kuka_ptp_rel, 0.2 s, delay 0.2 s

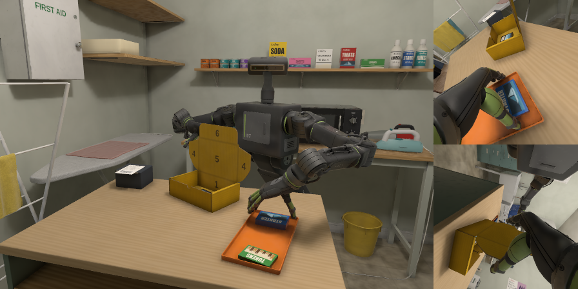R joints 55 65 -47 130 118 -47 -106, 381 -83 163, 64 60 -48, -69 72 -2, 96, tips 15 -17 120, 21 107 124, 4 112 123, -12 112 119, -28 109 99. L joints 67 67 -63 77 118 -81 -59, 463 368 40, -14 -8 -99, -38 93 -2, 96, tips 15 18 120, 21 -106 124, 4 -112 122, -13 -113 118, -28 -107 101. Torso joints 365. Base. Camera 1188 862 445, -68 -70 -21, -72 69 1

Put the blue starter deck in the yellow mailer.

L: PTP_REL {A1 -0.82, A2 -0.03, A3 -0.06, A4 -0.20, A5 0.01, A6 0.61, A7 -0.69}
L: SET_thumb({thumb_x 0.0, thumb_y -4.9, thumb_z 0.2})
L: SET_index({index_x -0.1, index_y 3.8, index_z 0.1})
L: SET_middle({middle_x 0.0, middle_y -0.6, middle_z -1.5})
